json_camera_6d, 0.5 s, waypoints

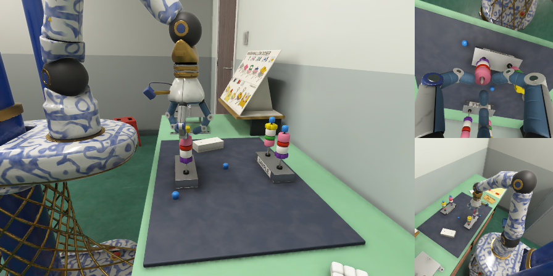R -53 -7 599, -2 94 35, 13 -34 93, 33, tips 0 -25 131, 21 12 132, -20 12 132. Base. Camera 353, 2 -94 -35
{"arm": {"position": [-0.053, -0.007, 0.599], "rotation": [-0.991, -0.060, 0.116, 0.130, -0.342, 0.931], "gripper": 0.033, "thumb": [0.000, -0.025, 0.131], "index": [0.021, 0.012, 0.132], "middle": [-0.020, 0.012, 0.132]}, "base": [0.000, 0.000, 0.000]}

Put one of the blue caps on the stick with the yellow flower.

{"arm": {"position": [0.021, -0.007, 0.657], "rotation": [-0.992, -0.061, 0.108, 0.123, -0.339, 0.933], "gripper": 0.042, "thumb": [0.000, -0.029, 0.132], "index": [0.025, 0.015, 0.132], "middle": [-0.025, 0.014, 0.132]}, "base": [0.000, 0.000, 0.000]}
